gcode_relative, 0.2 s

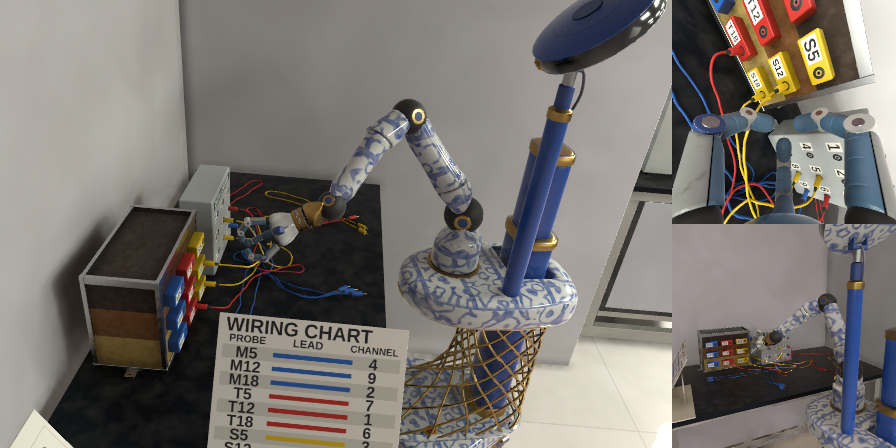R 693 115 158, 89 3 -45, 26 -85 46, 24, tips 0 -20 133, 17 10 132, -17 10 132. Base. Camera 710 1411 990, -17 -85 -50, -99 15 7

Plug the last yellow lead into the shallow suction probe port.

G91 G1 X-29.1 Y-26.1 Z-11.0 A-0.7 B7.1 C10.4 S24.2
